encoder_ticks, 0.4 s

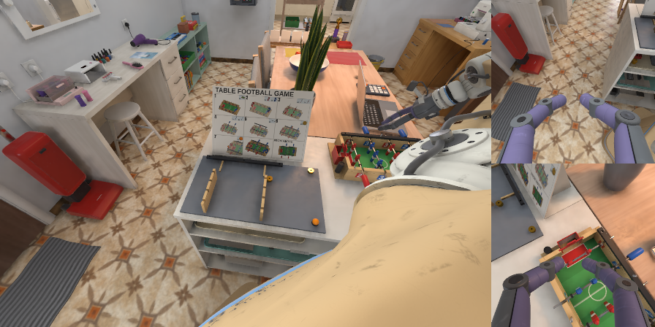R joints 43 104 -84 46 -31 60 148, 189 -784 238, 54 9 -84, 16 -99 0, 23, tips 0 -20 146, 0 19 147. L joints -9 58 22 115 -65 -6 153, 406 380 216, 63 -44 -64, -57 -82 0, 17, tips 0 17 146, 0 -17 146. Torso joints 536. Base. Head -40 48. Camera 76 -52 654, 51 -43 -74, -64 -77 0
2532,3232,1098,2573,1695,2731,3729,23,0,-20,146,0,19,147,1947,2705,2296,3354,1308,1985,3784,17,0,17,146,0,-17,146,536,0,0,2048,1592,2594

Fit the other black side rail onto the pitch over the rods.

2560,3254,1125,2760,1698,2588,3760,23,0,-20,146,0,19,147,1948,2705,2294,3354,1309,1985,3783,17,0,17,146,0,-17,147,537,0,0,2048,1592,2594
